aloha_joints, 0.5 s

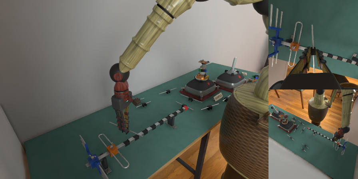R joints -53 35 32 74 0 39 30, 420 521 914, 0 0 -100, 39 -92 0, 19. Torso joints 324. Base. Camera -126 794 1432, 75 -47 -47, -55 -83 -5
[-0.927, 0.608, 0.553, 1.295, 0.004, 0.678, 0.524, 0.14, 0.324, 0.000, 0.000, 0.000]

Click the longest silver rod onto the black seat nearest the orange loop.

[-0.966, 0.633, 0.571, 1.291, 0.008, 0.632, 0.868, 0.07, 0.324, 0.000, 0.000, 0.000]
